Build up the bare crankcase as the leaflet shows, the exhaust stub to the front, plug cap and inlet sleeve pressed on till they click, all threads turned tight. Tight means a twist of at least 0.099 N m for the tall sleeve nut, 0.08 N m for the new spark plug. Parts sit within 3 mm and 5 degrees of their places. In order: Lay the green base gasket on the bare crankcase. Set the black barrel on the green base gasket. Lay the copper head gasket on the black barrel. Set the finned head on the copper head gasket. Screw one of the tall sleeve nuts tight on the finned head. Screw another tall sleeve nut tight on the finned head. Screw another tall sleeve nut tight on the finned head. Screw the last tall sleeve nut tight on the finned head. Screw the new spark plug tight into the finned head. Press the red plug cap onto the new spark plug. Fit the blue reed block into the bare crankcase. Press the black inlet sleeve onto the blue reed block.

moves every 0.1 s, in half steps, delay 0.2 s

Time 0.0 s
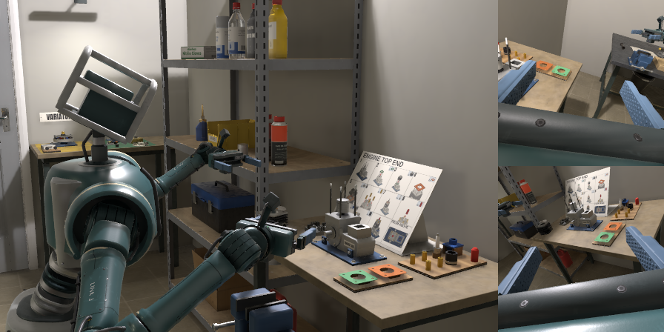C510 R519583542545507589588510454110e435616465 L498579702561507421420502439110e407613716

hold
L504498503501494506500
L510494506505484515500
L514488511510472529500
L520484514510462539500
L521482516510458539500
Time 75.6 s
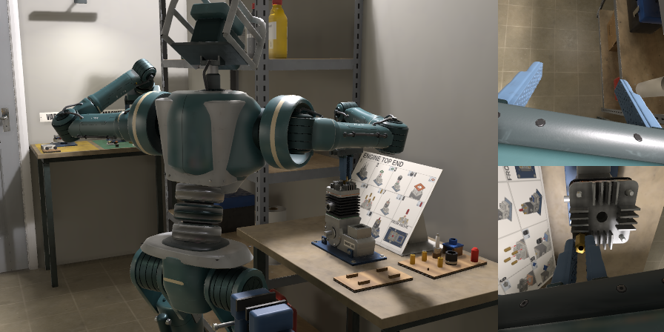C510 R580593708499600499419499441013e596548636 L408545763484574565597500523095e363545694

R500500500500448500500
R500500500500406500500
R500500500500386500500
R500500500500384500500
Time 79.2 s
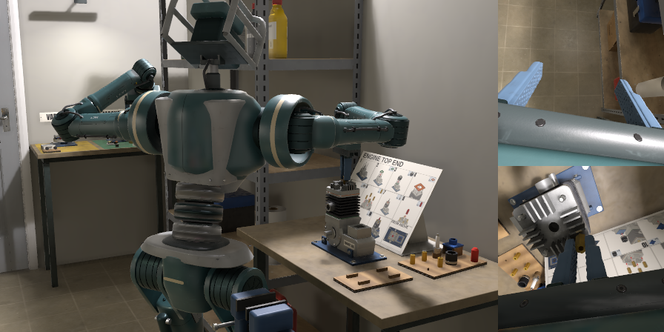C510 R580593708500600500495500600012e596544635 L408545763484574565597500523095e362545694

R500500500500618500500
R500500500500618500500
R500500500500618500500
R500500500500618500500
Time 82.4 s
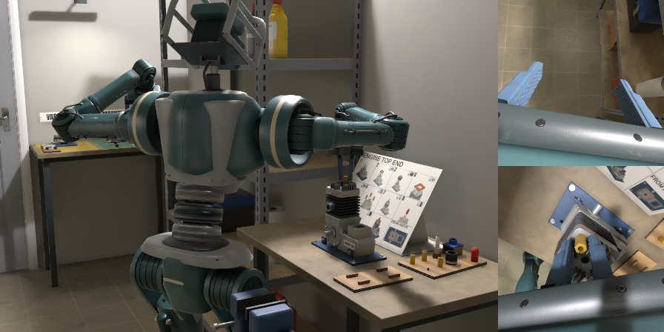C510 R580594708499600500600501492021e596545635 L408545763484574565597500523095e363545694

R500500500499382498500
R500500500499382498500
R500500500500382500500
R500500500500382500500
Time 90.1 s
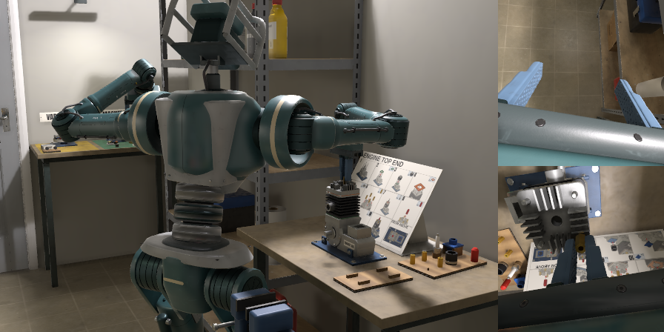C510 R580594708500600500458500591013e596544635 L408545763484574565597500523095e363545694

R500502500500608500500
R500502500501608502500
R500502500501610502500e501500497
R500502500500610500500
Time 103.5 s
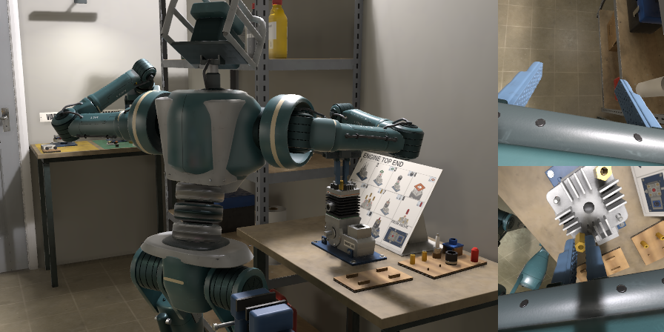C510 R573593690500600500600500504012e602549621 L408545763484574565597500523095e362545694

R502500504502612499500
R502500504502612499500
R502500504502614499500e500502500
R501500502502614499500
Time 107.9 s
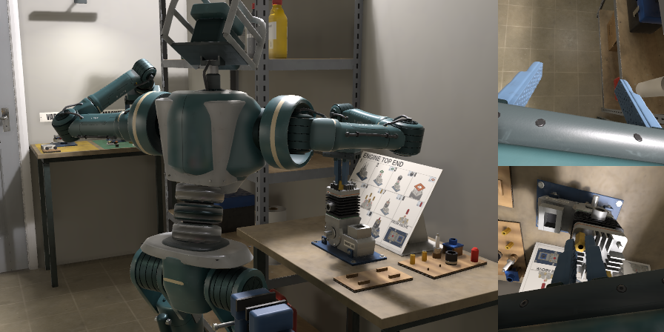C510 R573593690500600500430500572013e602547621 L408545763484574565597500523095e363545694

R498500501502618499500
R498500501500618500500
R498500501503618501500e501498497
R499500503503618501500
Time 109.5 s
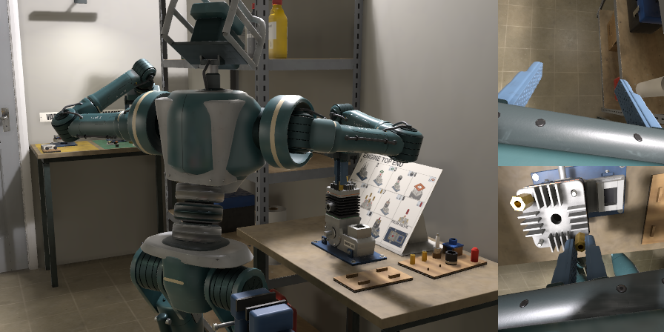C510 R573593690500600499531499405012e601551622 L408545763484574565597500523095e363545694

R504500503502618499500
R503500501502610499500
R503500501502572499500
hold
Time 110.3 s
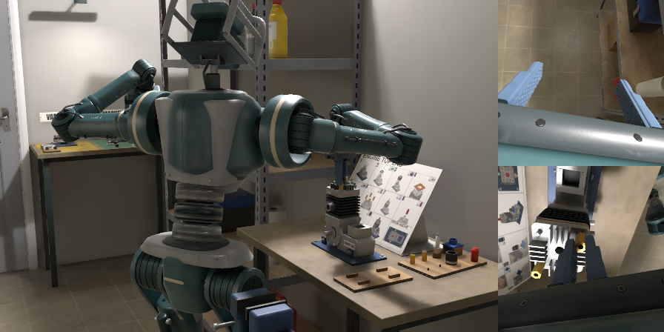C510 R573593690500600500431500428012e601553622 L408545763484574565597500523095e363545694

R502500499499448498500
R500500500499406498500
R500500500500386500500
R500500500500384500500
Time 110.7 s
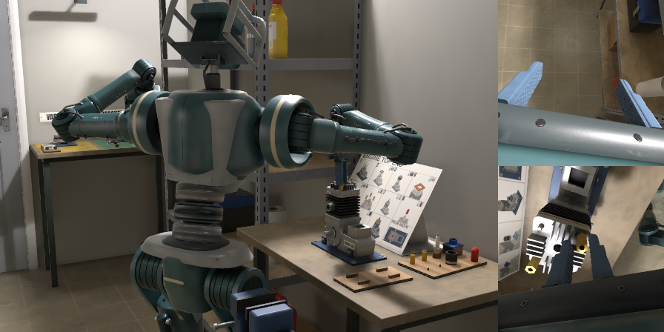C510 R573593690500600500461500408021e601552622 L408545763484574565597500523095e363545694

R500500500500382500500
R500500500500382500500
R500500500500382500500
R499500498499382498500
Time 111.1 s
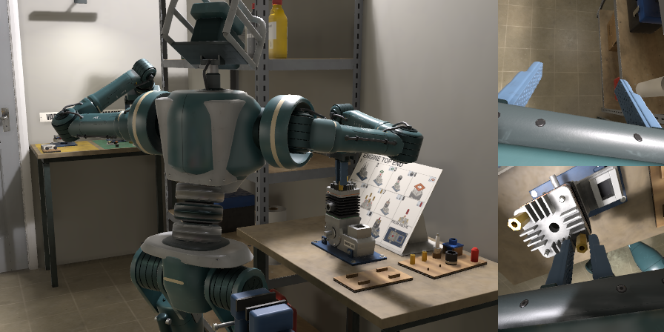C510 R573593690500600500545500411021e601551622 L408545763484574565597500523095e363545694

R500500500499382498500
R500500500497382499500e502490499
R500500500498382501500
R500500500500384500500
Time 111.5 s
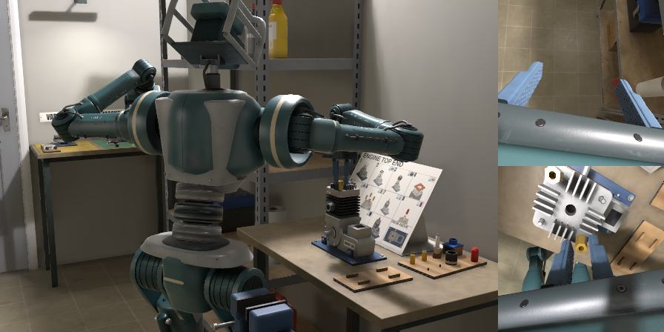C510 R573593690500600500594500467021e602550621 L408545763484574565597500523095e363545694

R500500500500384500500
R500500500500382500500
R500500500500380500500
R500500500499382498500
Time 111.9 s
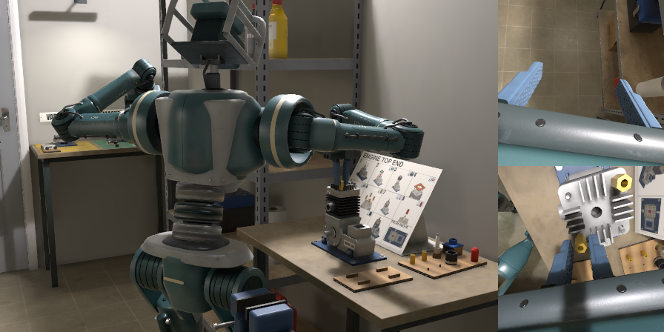C510 R573593690500600500587500550021e602549621 L408545763484574565597500523095e362545694

R500500500497382499500
R500500500497382499500
R500500500500382500500
R500500500500382500500
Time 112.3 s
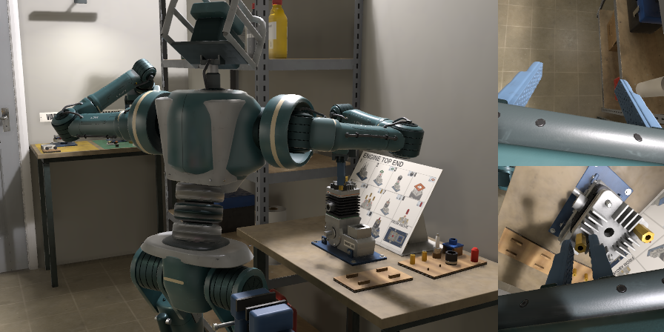C510 R573593690501600500507500600021e602548621 L408545763484574565597500523095e363545694

R500500500498384501500
R500500500498382501500e501488502
R500500500500382500500
R500500500500390500487
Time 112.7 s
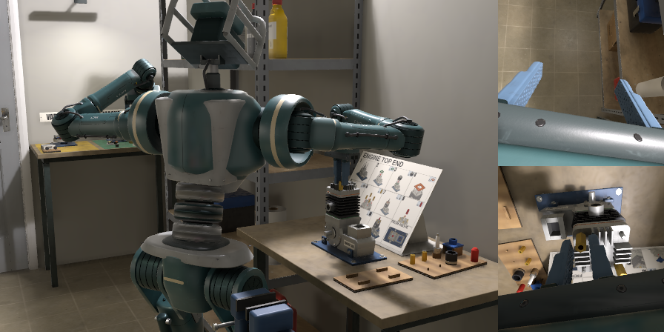C510 R573593690500600500428500569021e602547621 L408545763484574565597500523095e363545694

R500500500499430498500
R500500500499474498500
hold
R500500500500508500500
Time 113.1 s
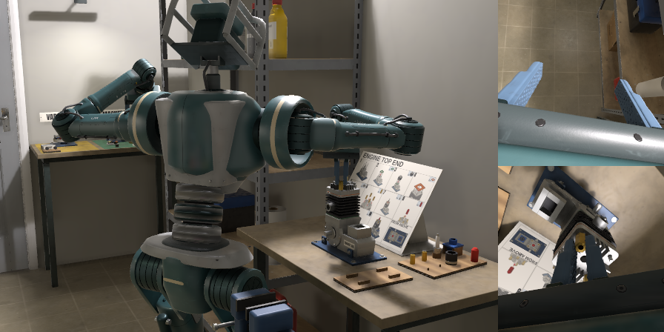C510 R573593690500600500403500524013e602546621 L408545763484574565597500523095e363545694

R500500500500550500500
R500500500500594500500
R500500500501614502500
R500500500503616501500
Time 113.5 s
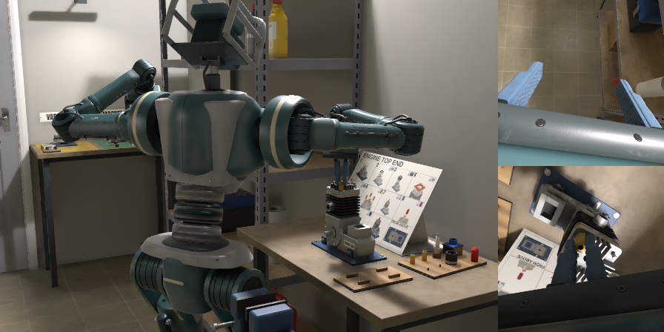C510 R573593690500600500411501546012e602546621 L408545763484574565597500523095e363545694

R500500500502618499500
R500500500502620499500
R498500501503618501500
R498500501503616501500
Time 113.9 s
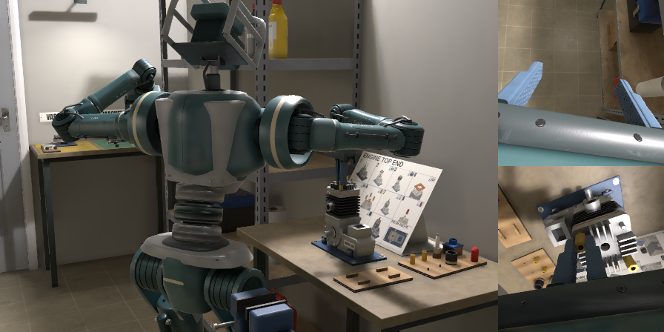C510 R573593690501600500478501598012e602547621 L408545763484574565597500523095e363545694

R499500503503618501500
R499500503503618501500e500496500
R499500503503618501500
R499500503502618499500
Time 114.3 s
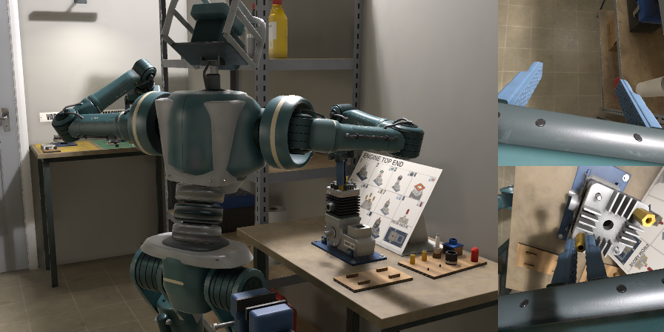C510 R573593690500600499560500580012e602549621 L408545763484574565597500523095e363545694

R499500503502618499500
R499500503502618499500
R500500504502618499500
R502500504502620499500
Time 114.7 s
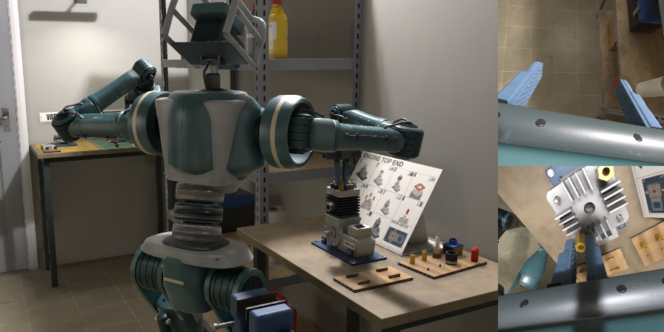C510 R573593690500600499600500505012e602549621 L408545763484574565597500523095e363545694

R502500504504620498500
R502500504504618498500
R502500504502618499500
R502500504502618499500
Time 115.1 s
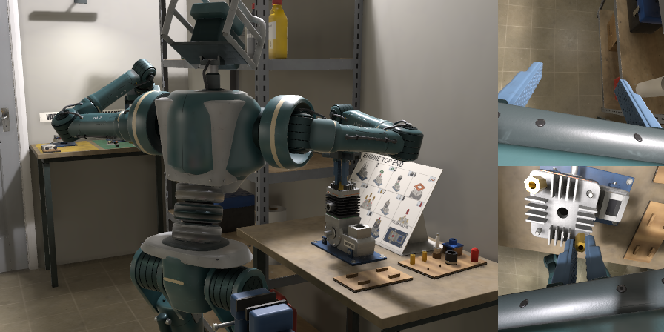C510 R573593690500600499568499427013e602550622 L408545763484574565597500523095e363545694

R502500504502618499500
R503500501502620499500
R503500501502620499500e501500497
R503500501502610499510
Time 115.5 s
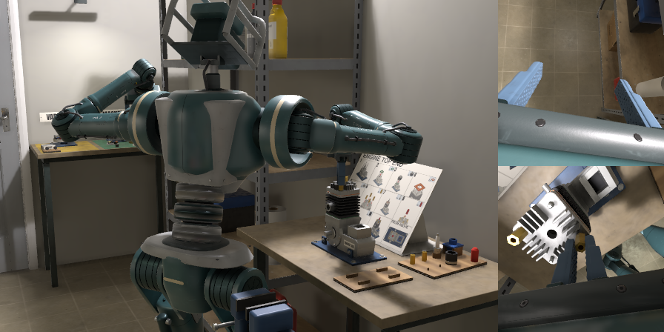C510 R573593690500600499488499401012e601552622 L408545763484574565597500523095e363545694

R503500501502568499509
R503500501500514500500
R500500500500452500500
R498500501500406500500
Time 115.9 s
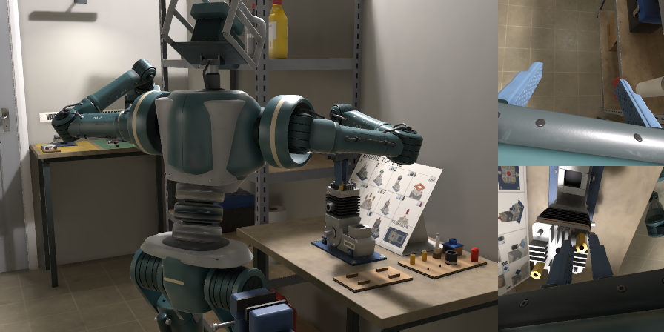C510 R573593690500600500432500426021e601552622 L408545763484574565597500523095e363545694

R500500500500386500500
R500500500500384500500
R500500500499384498500
R500500500499382498500
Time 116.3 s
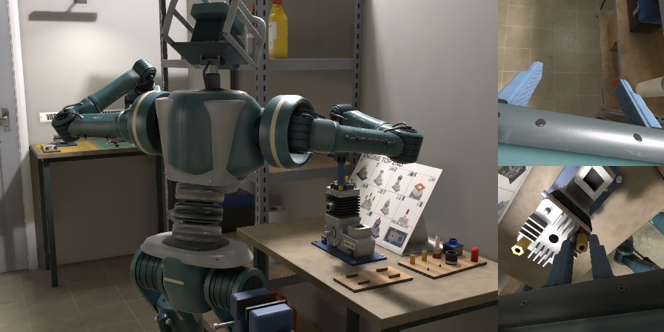C510 R573593690500600500493500400021e601552622 L408545763484574565597500523095e363545694

R500500500498382501500
R500500500498382501500
R500500500500382500500
R500500500500382500500
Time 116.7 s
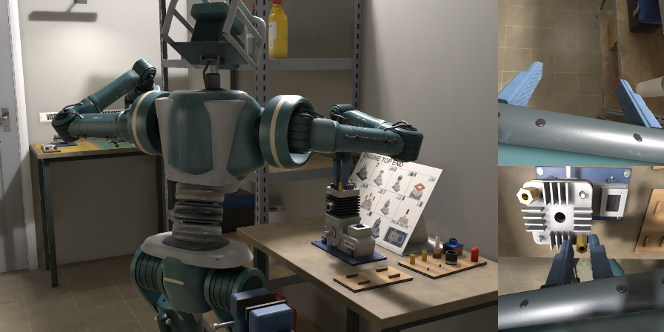C510 R573593690500600500571500430021e602551622 L408545763484574565597500523095e363545694

R500500500499384498500
R500500500499382498500
R500500500500382500500
R500500500498382501500e503488496
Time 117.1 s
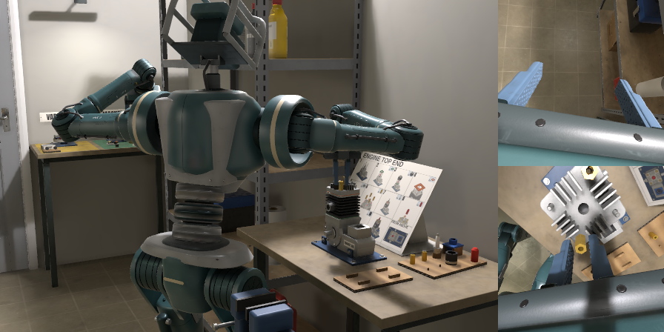C510 R573593690501600500600499509021e602550622 L408545763484574565597500523095e363545694

R500500500498382501500
R500500500500382500500
R500502500500382500500
R500500500500382500500
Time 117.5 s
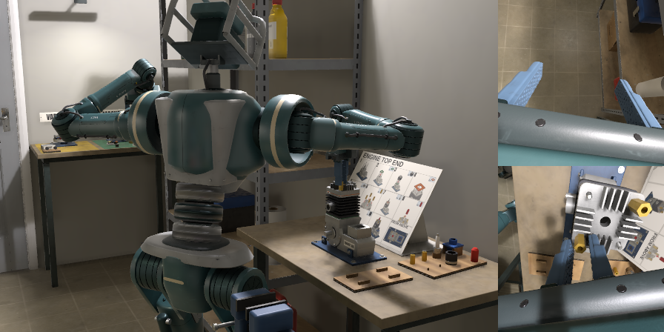C510 R573593690500600500548500588021e602548621 L408545763484574565597500523095e363545694

R500500500499382498500
R500500500499382498500
R500500500498382501500
R500500500498382501500
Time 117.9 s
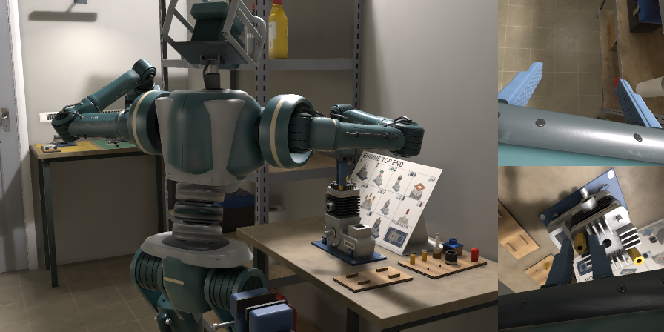C510 R573593690501600500475500597021e602547621 L408545763484574565597500523095e363545694

R500500500499382498500
R500500500499390498487
R500500500500432500500
R500500500500474500500
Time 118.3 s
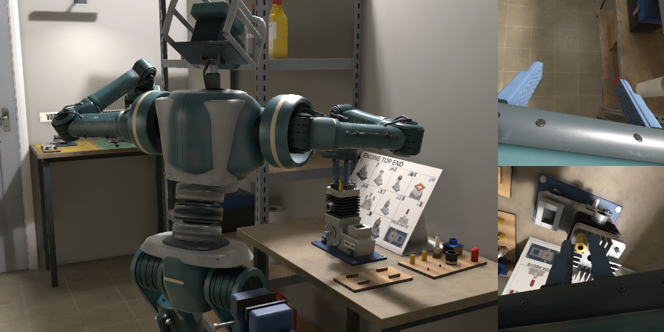C510 R573593690501600500410500543021e602547621 L408545763484574565597500523095e363545694

hold
hold
hold
R500500500500550500500
R500500500500598500500
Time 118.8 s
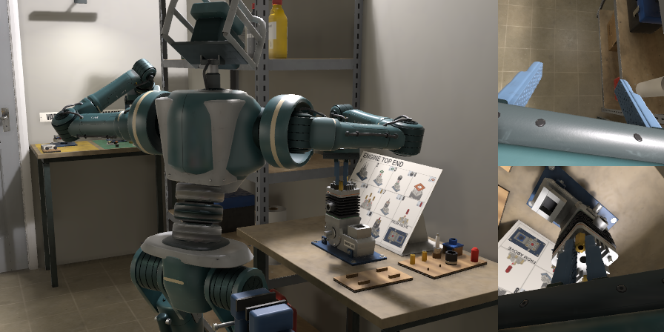C510 R573594690500600500403500524013e602547621 L408545763484574565597500523095e363545694

R500500500500616500500e500500500
R500500500501618502500
R500500500503618501500
R498500501502618499500
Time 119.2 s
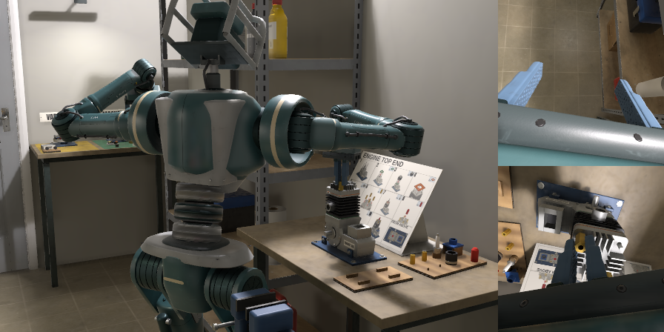C510 R573594690500600500431501572013e602547621 L408545763484574565597500523095e363545694

R498500501500618500500
R498500501501618502500
R498500501503618501500e500500500
R499500503503618501500
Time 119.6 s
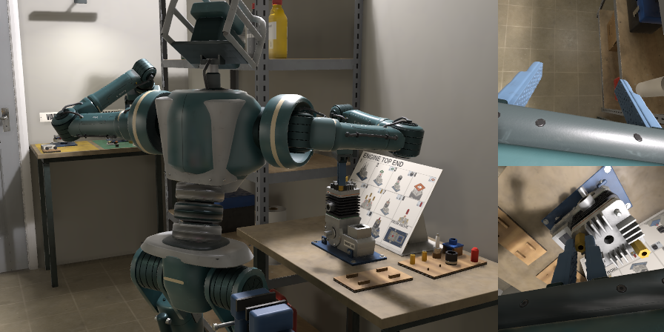C510 R573594690500600499521501598012e602549621 L408545763484574565597500523095e362545694

R499500503503618501500
R499500503502618499500
R499500503502618499500
R500500504502618499500
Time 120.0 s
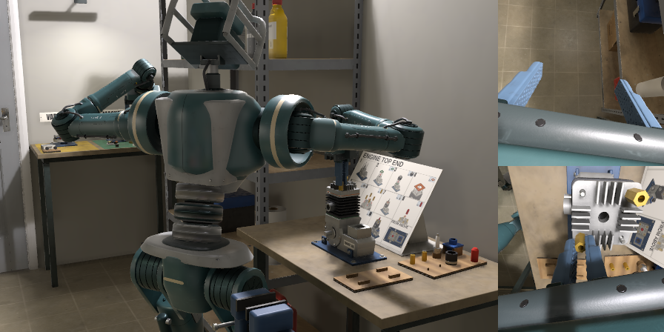C510 R573594690500600499583500556012e602549621 L408545763484574565597500523095e363545694

R500500504502618499500
R502500504502618499500
R502500504504618498500e501500497
R502500504504618498500
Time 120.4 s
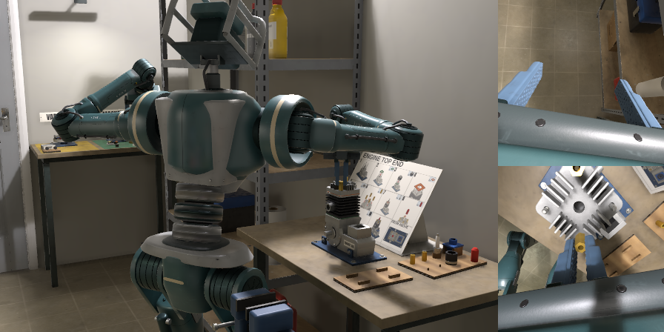C510 R573594689500600499596500473012e602550622 L408545763484574566597500523095e363545694

R502500504502618499500
R502500504502620499500
R504500503502620499500
R504500503502618499500
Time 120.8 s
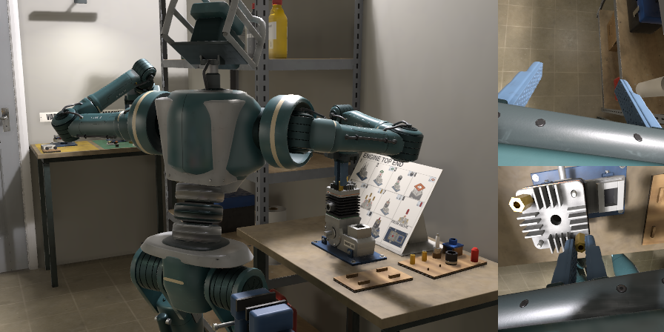C510 R573594690500600499541499409012e601551622 L408545763484574565597500523095e363545694

R503500501502618499500
R503500501502610499510
R503500501502568499509
R500500500500514500500
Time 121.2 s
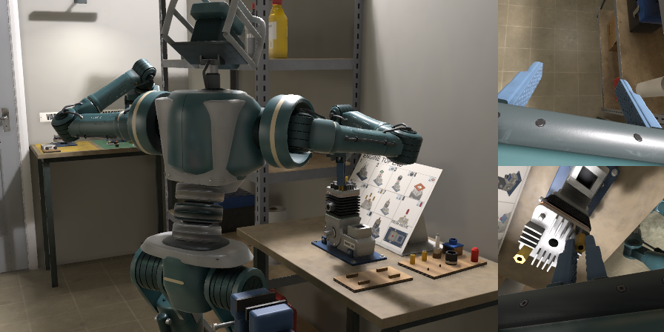C510 R573594690500600499457499410012e601553622 L408545763484574565597500523095e363545694

R500500500500454500500
R500500500500408500500
R500500500500386500500
R500500500499382498500e504484498
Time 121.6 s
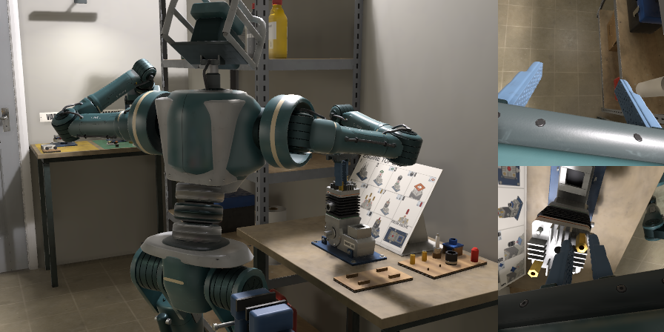C510 R573594690500600500443500418021e601553622 L408545763484574565597500523095e363545694

R500500500499382498500
R500500500498382501500
R500500500498382501500
R500500500500382500500
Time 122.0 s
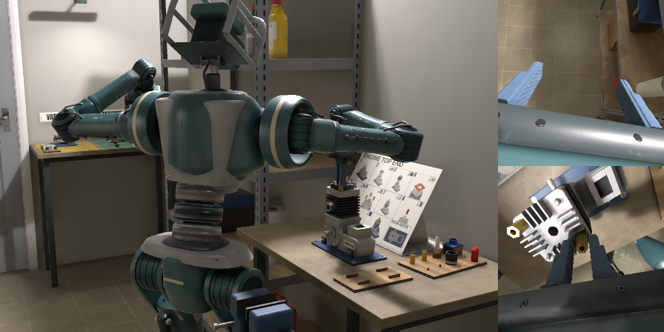C510 R573594690501600500525500403021e602551622 L408545763484574565597500523095e363545694

R500500500500382500500
R500500500500382500500
R500500500500384500500
R500500500499382498500
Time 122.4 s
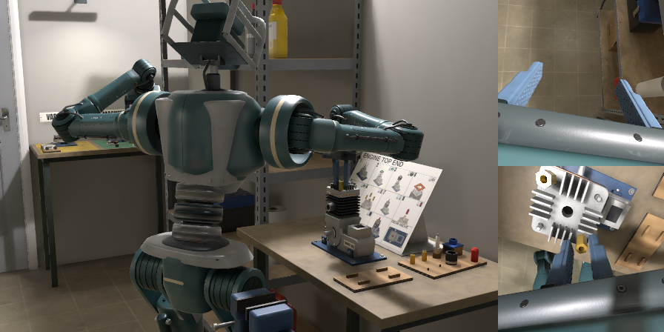C510 R573594690500600500590500457021e602550621 L408545763484574565597500523095e363545694

R500500500499382498500
R500500500500382500500
R500500500498382501500
R500500500498382501500
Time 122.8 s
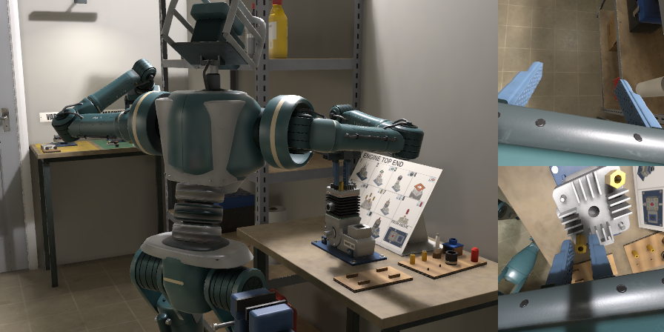C510 R573594690501600500592499540021e602549621 L408545763484574565597500523095e363545694

R500500500500382500500
R500500500500382500500
R500500500499382498500e502486499
R500500500499382498500
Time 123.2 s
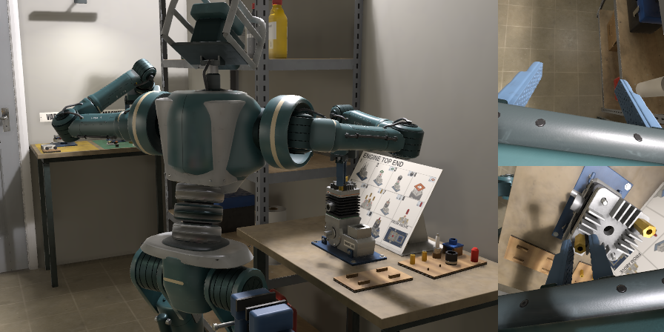C510 R573594690500600500528500596021e602549621 L408545763484574565597500523095e363545694

R500500500500382500500
R500500500498382501500
R500500500497382499500
R500500500499390498487
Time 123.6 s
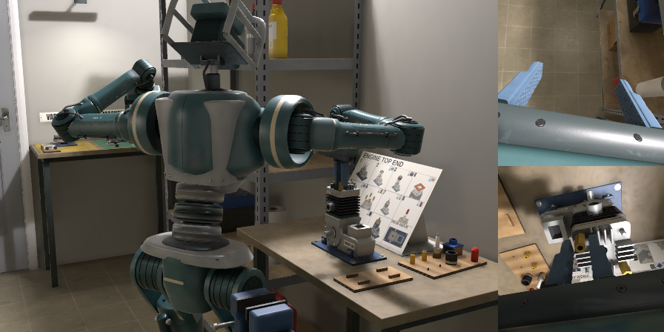C510 R573594690500600500445500583021e602547621 L408545763484574565597500523095e363545694

R500500500500430500500
hold
hold
R500500500500500500500
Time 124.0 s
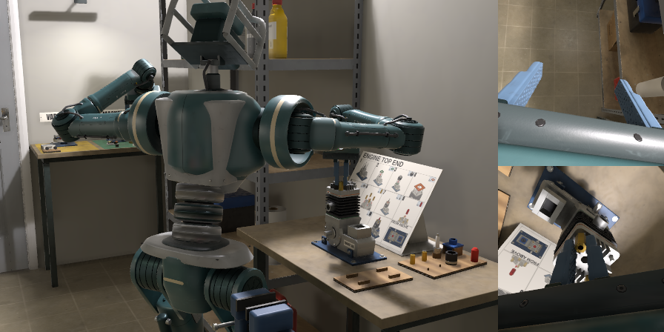C510 R573594690500600500403500525014e602546621 L408545763484574565597500523095e363545694

R500500500500500500495
R500500500500500500504
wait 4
R500500500500544500500
R500500500500590500500
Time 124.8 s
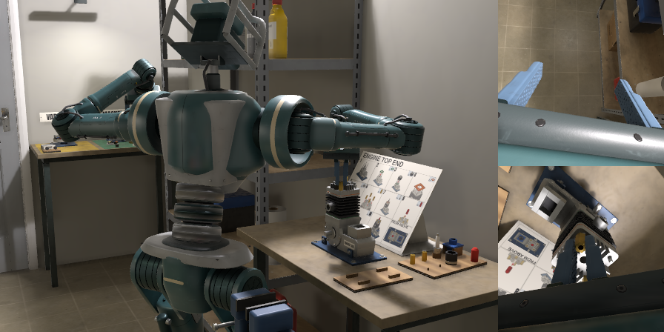C510 R573594690500600500403500524013e602546621 L408545763484574565597500523095e363545694

R500500500500608500500
R500500500500608500500
R500500500500610500500
R500500500502610499500
